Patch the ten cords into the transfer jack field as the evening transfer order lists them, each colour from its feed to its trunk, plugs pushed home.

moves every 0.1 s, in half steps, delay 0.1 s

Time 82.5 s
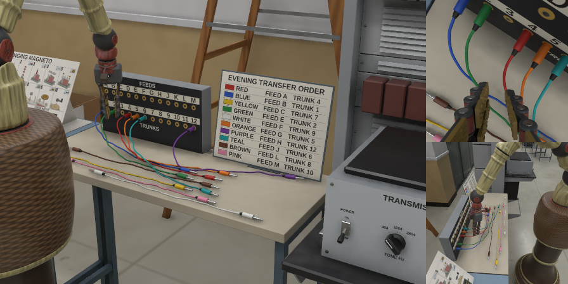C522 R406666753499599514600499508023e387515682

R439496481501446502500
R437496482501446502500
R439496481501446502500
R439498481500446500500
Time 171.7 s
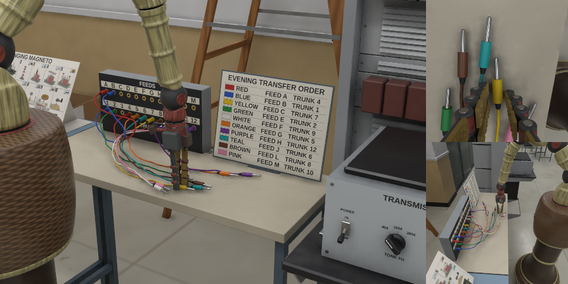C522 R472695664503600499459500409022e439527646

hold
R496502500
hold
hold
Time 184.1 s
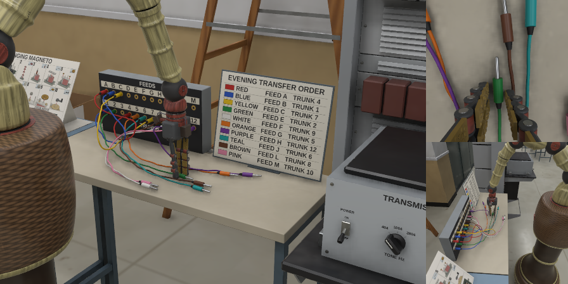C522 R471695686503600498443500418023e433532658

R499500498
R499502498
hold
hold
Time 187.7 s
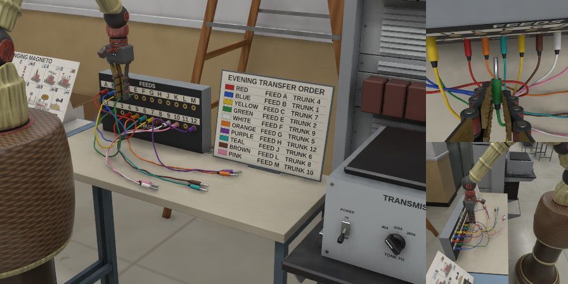C522 R418650754502600502583499445013e390509677

R502526523
R507516510
R504504500
hold
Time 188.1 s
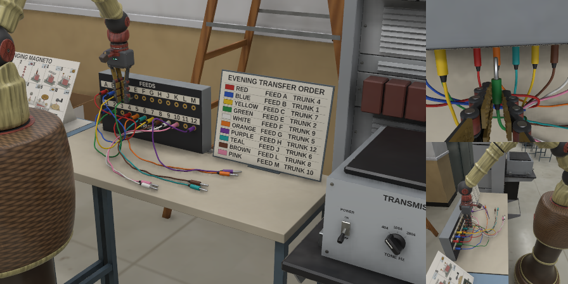C522 R418655759502600503584500446013e390516682

hold
hold
hold
hold
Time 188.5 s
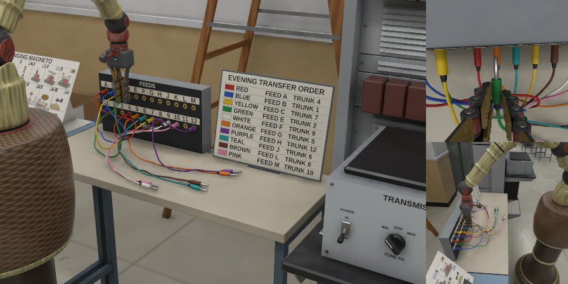C522 R418655759502600503584500446013e390516682

hold
R502496495
hold
R503496497
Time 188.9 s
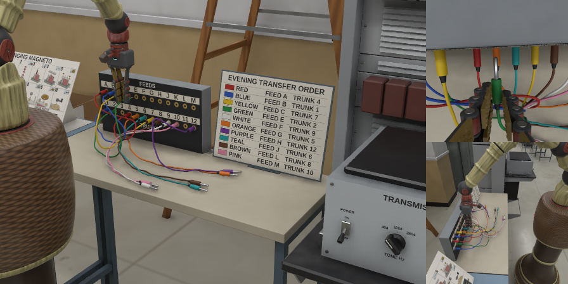C522 R418655759502600503584500446013e390516682

hold
hold
hold
R502496499
R503498503500498500500
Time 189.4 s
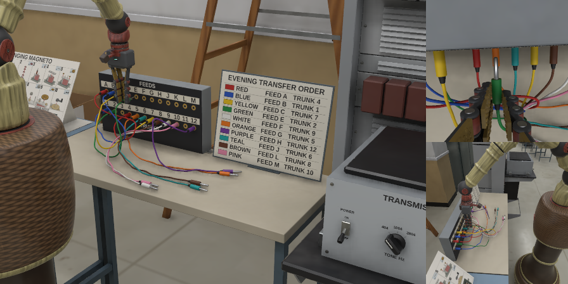C522 R418655759502600503584500446013e390516682

R508498509
R510498513
R514496518
R516494521
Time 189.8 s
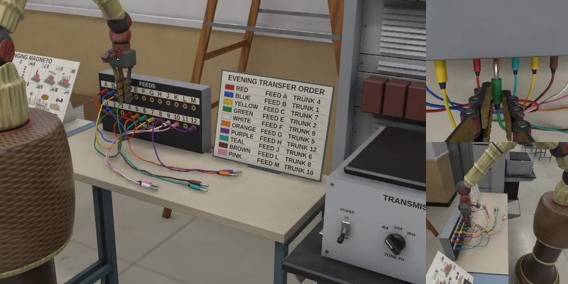C522 R420655761502600503584500446013e391518683

R516492521
R516492521502500499500
R518492525504500498500
R518490527505500496500
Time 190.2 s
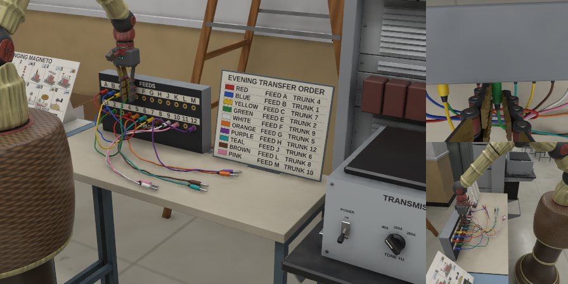C522 R422655765501600502585500447013e392521685

R519490529
R514490522505500498500
R509490511
R505492507505500498500
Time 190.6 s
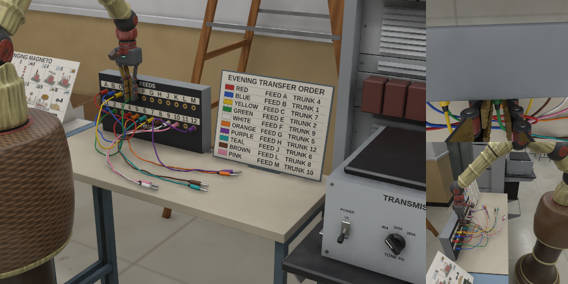C522 R424655768502600501585499447013e393524687

R503494501504500498500
R498494496
R498496495
R499496494502500499500
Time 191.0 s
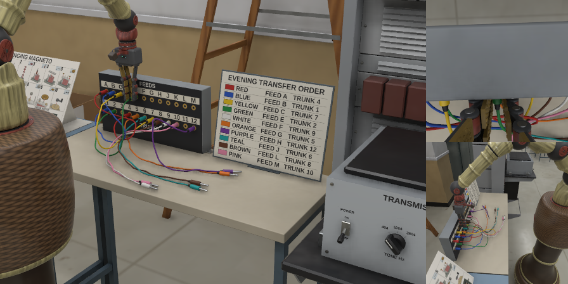C522 R424655768502600502585500447013e393523686

hold
R499494494
Re503506516
hold
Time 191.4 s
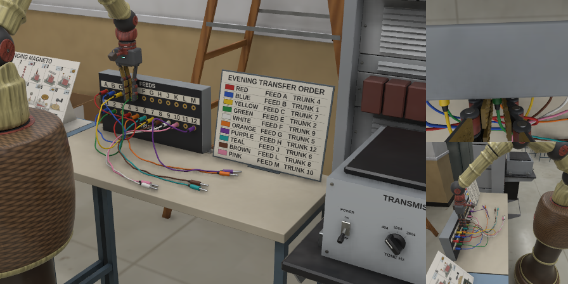C522 R424655768502600503585500447013e393522686

hold
hold
R498494495500500500510
hold
hold
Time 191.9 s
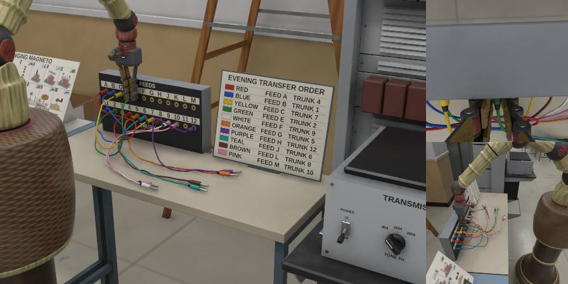C522 R424655768502600503585500447013e393521686

hold
hold
hold
R501492497
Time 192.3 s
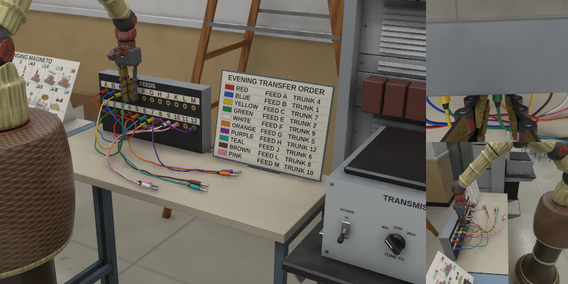C522 R423655767502600503585500447023e393521686

R499480492
R499466478500504500500
R501458458500510500500
R508462433500520500500
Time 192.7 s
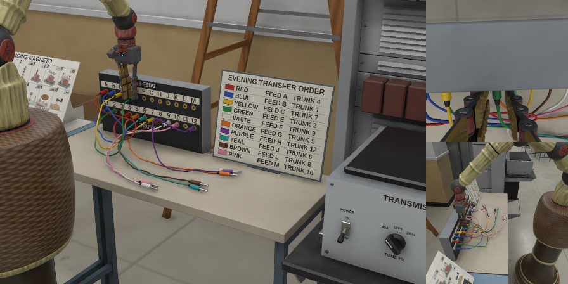C522 R423652766502600503584500446023e392519684

R519476409500534500500
R525492393500546500500
R531502386500554500500
R529510387498558501500
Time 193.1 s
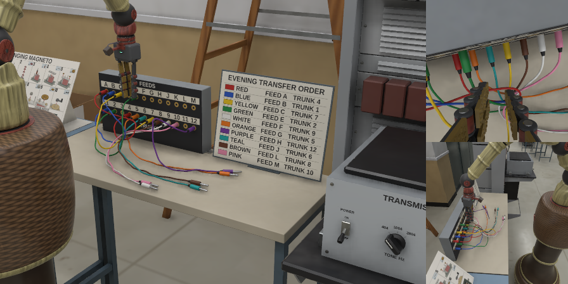C522 R426647749503600503570500429023e393508675

R530522384498558501500
R528530385497558499500
R527536383497558499500
R528536385499558498500
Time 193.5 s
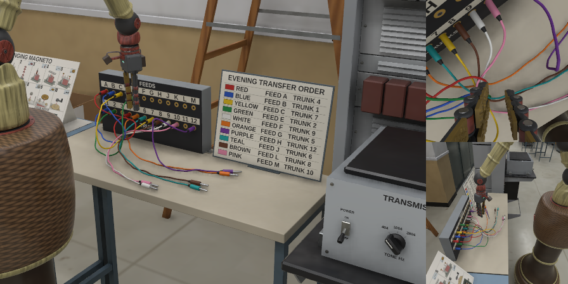C522 R432652726503600502536500407023e398502666

R529538382500558500500
R529536382500558500500
R529538382497558499500
R531538386497558499500
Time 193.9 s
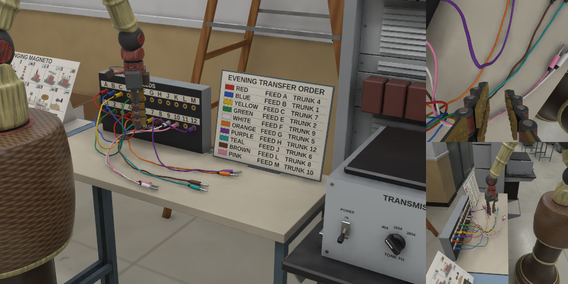C522 R438660703503600501496501400023e404502658

R529540387499558498500
R527538388499554498500
R528536389499546498500
R524530406499534498500
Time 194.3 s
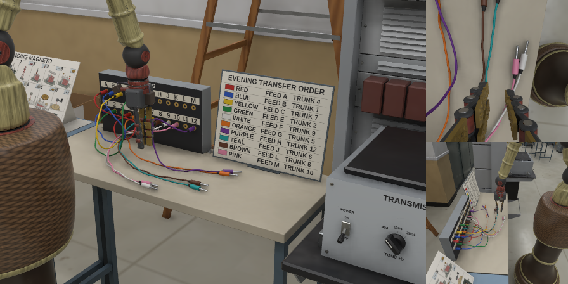C522 R444669680503600499457500410023e412504651

R517522429497520499500
R509510461497510499500
R504502483
hold
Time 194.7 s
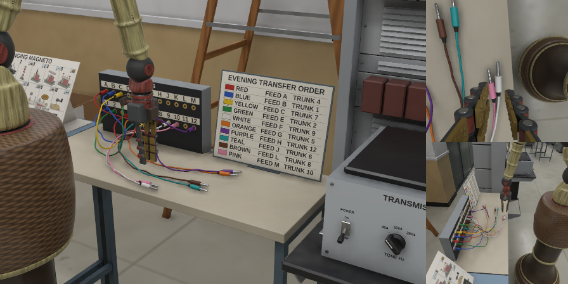C522 R447674665503600498441500419023e419506645

hold
hold
hold
hold
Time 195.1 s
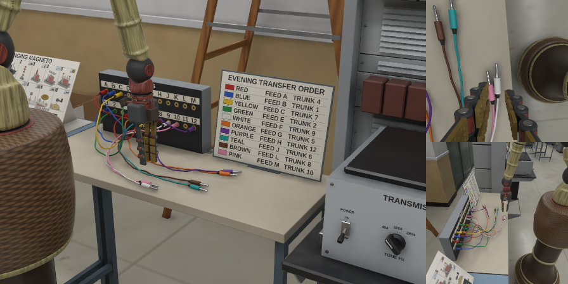C522 R447674665503600497441500419023e419506645

R497498499
hold
hold
hold
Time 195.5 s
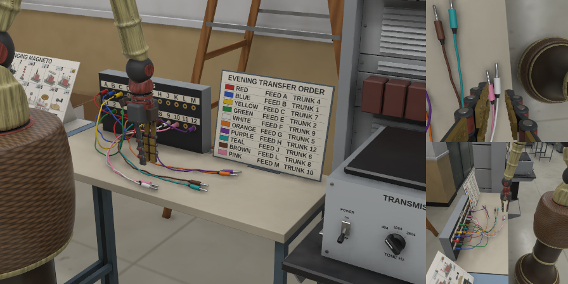C522 R447674665503600497441500419023e418507645

R504508500503498501489
R513520501503494503500
R522538501503488503500
R530550504503484503500
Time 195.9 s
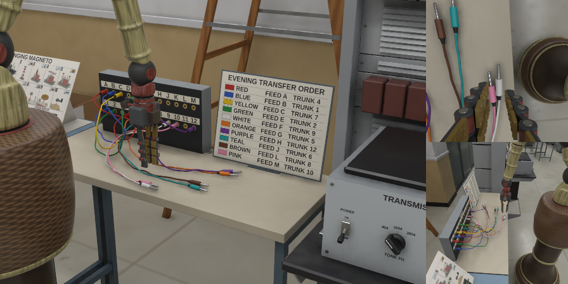C522 R449677665502600499444500417023e421508645

R528560503503486503500
R521558502503492503500
R508552499
R499542498
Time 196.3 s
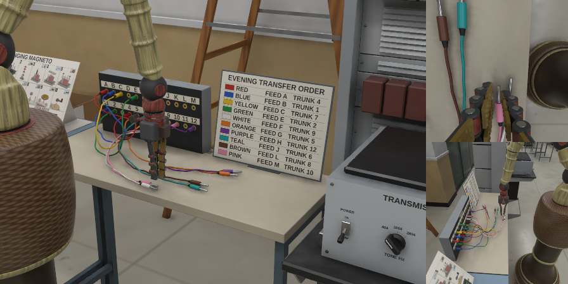C522 R454690666499600500450500413012e429519648

R497526497
R497514499
hold
hold
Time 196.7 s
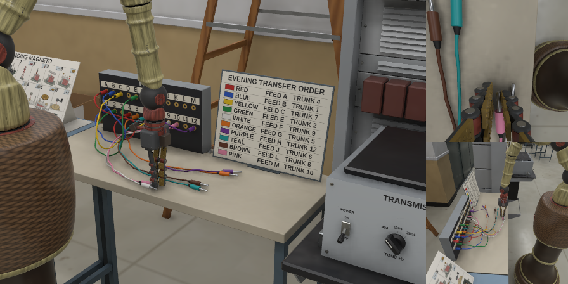C522 R454695666500600501450500413012e432525649

hold
hold
hold
R499496498500500500488
hold
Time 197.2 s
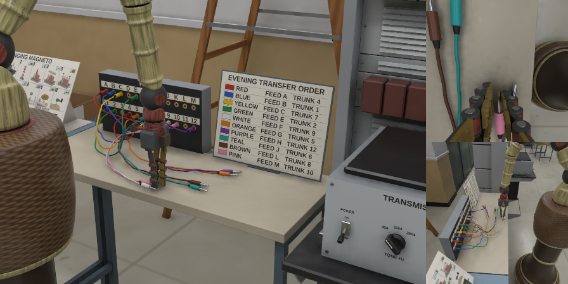C522 R454696666500600501450500413012e432525650

hold
hold
hold
hold
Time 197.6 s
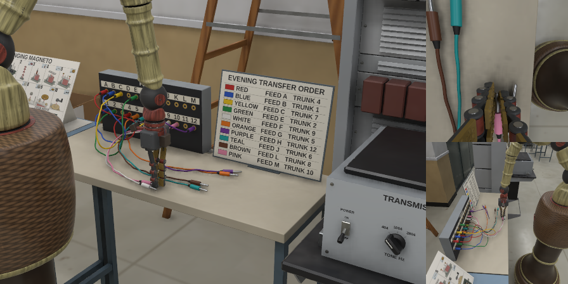C522 R454695666500600501450500413006e432525650

hold
hold
hold
hold
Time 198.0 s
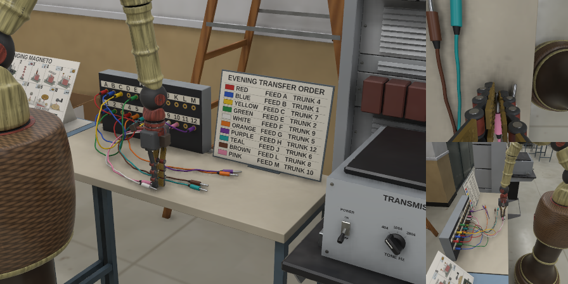C522 R454695666500600501450500413005e432525650

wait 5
R500492500
R502488504
R505484511
R508484518
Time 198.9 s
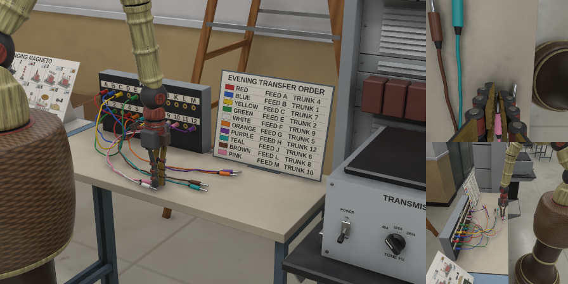C522 R454695667500600501450500413005e432525649

R512492523
R512504523
R506510513
R504508505
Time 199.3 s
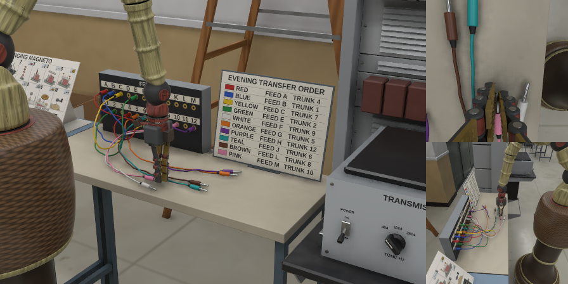C522 R457694671500600500450500413005e431525651

R499504498502500499500
hold
hold
R499496498500500500516
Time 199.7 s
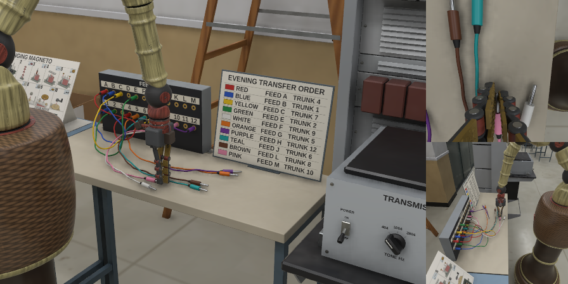C522 R457695672500600501451501413005e432526652

hold
hold
hold
hold
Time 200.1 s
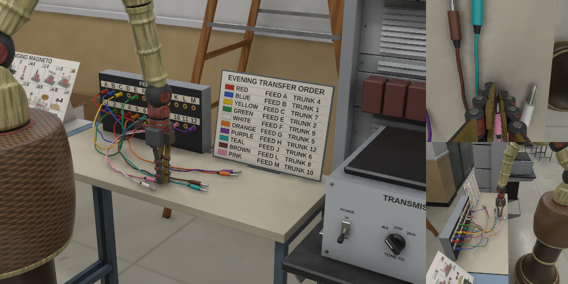C522 R457695672500600501451501413005e432526652

hold
hold
hold
R497496499
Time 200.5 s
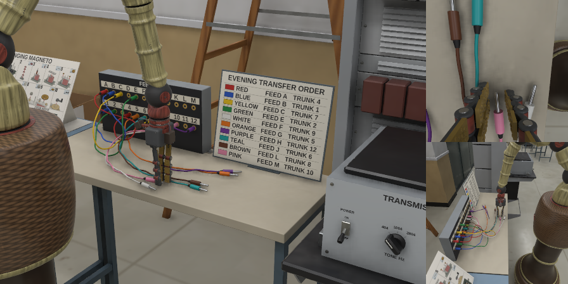C522 R457695672500600501451501413022e432526652

R497488499
R497476499
R497452497
R495434493
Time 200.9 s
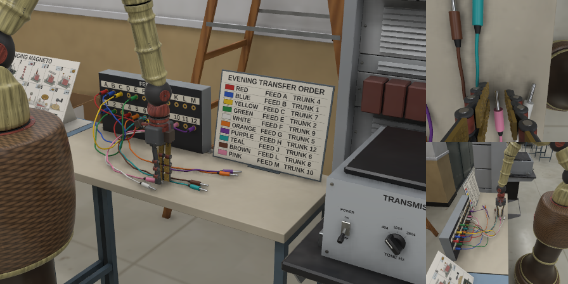C522 R457693672500600501451501413022e431525651

R489420490499504498500
R478420485499506498500
R467438480497510497500
R459462472497514497500
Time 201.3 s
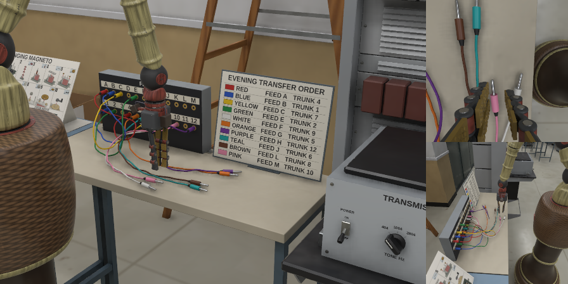C522 R455679670501600501449501414022e425512647

R462484473497514499500
R471494480499510498500
R484500488
R493498494
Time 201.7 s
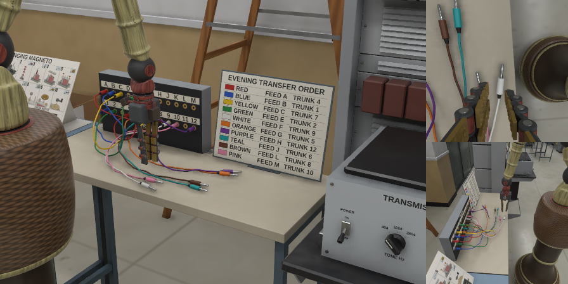C522 R448674665503600499442501419022e419506645

hold
hold
hold
R496508500498502501500
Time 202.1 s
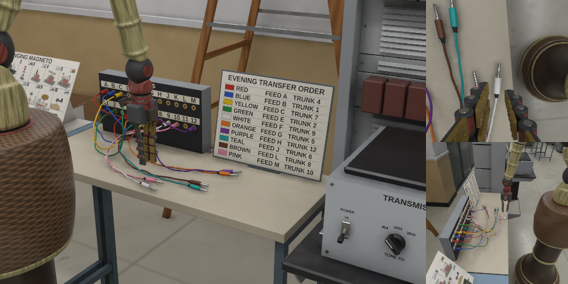C522 R447674665503600499441501419022e419506644

R495520502498506501500
R490540507498512501500
R487554510500514500500
R482564510500514500500
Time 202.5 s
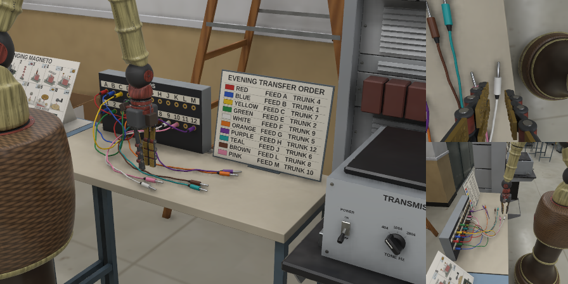C522 R446680666502600498437500423022e420510647

R488562507500512500500
R493552503
R496540500
R499524498501502497500
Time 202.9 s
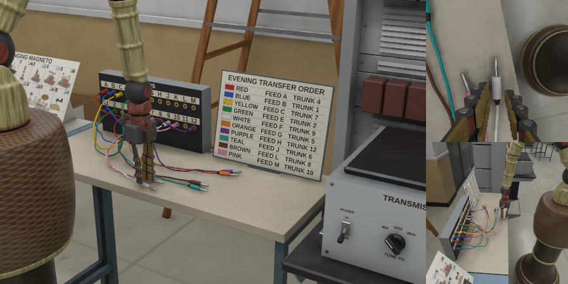C522 R444693668502600497432499427022e423521653

R498512496
R499502498502500499500
hold
hold
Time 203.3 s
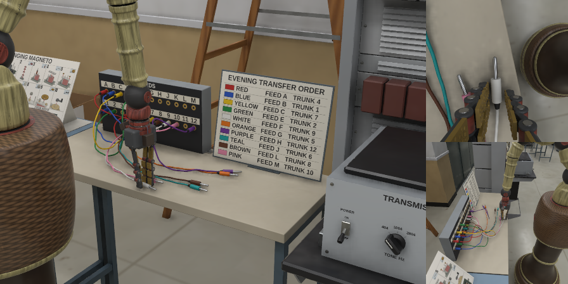C522 R444696668502600498431500427022e424525654

hold
R499498498500500500478
R499500498
hold
hold
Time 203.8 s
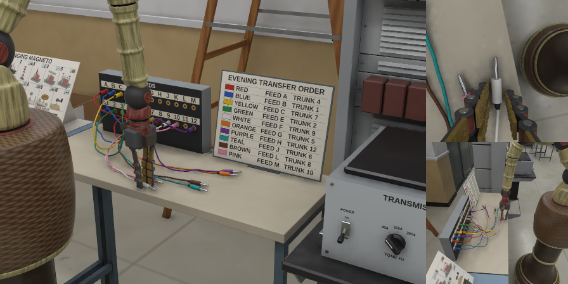C522 R444696668502600498431500427022e424525654

hold
hold
hold
R498496496
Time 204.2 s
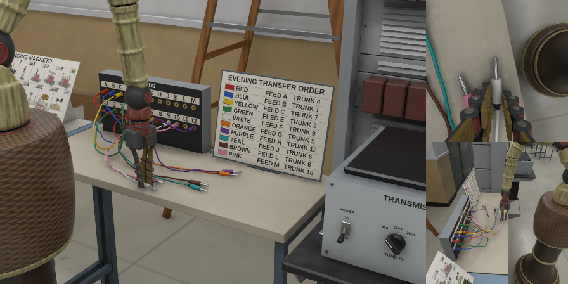C522 R444696668502600498431500427013e424525654

R498490496
R499480498
R498454505500496500500
R496430515500490500500
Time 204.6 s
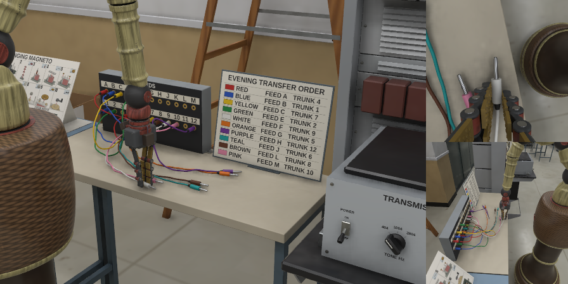C522 R444695668502600498431500427013e424524653

R491412528500480500500
R487408541500472500500
R485420555500462500500
R483438566499454503500
